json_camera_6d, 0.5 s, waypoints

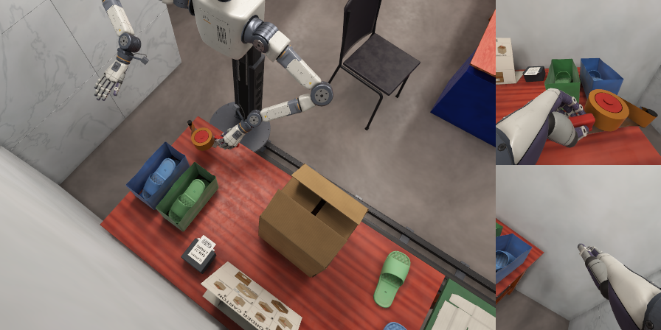R -581 -333 1579, -17 61 77, -54 60 -59, 29, tips 56 104 74, 27 143 97, 5 153 102, -18 145 97, -40 123 85. L -136 -128 1738, -58 10 81, 46 -78 43, 16, tips 17 -30 124, 24 -61 126, 4 -60 125, -12 -59 121, -27 -57 109. Base. Camera 1718, -1 -40 -92
{"right": {"position": [-0.581, -0.333, 1.579], "rotation": [0.824, 0.517, -0.233, -0.542, 0.598, -0.591], "gripper": 0.029, "thumb": [0.056, 0.104, 0.074], "index": [0.027, 0.143, 0.097], "middle": [0.005, 0.153, 0.102], "ring": [-0.018, 0.145, 0.097], "little": [-0.040, 0.123, 0.085]}, "left": {"position": [-0.136, -0.128, 1.738], "rotation": [-0.669, -0.623, -0.406, 0.464, -0.776, 0.426], "gripper": 0.016, "thumb": [0.017, -0.030, 0.124], "index": [0.024, -0.061, 0.126], "middle": [0.004, -0.060, 0.125], "ring": [-0.012, -0.059, 0.121], "little": [-0.027, -0.057, 0.109]}, "base": [0.000, 0.000, 0.000]}

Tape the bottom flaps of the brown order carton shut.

{"right": {"position": [-0.581, -0.334, 1.579], "rotation": [0.824, 0.516, -0.234, -0.542, 0.597, -0.591], "gripper": 0.030, "thumb": [0.056, 0.104, 0.074], "index": [0.027, 0.144, 0.096], "middle": [0.005, 0.153, 0.102], "ring": [-0.018, 0.144, 0.097], "little": [-0.040, 0.123, 0.084]}, "left": {"position": [-0.187, -0.157, 1.623], "rotation": [-0.562, -0.816, -0.137, 0.682, -0.551, 0.481], "gripper": 0.001, "thumb": [0.016, -0.064, 0.109], "index": [0.020, -0.039, 0.116], "middle": [0.005, -0.052, 0.121], "ring": [-0.012, -0.057, 0.121], "little": [-0.027, -0.057, 0.108]}, "base": [0.000, 0.000, 0.000]}
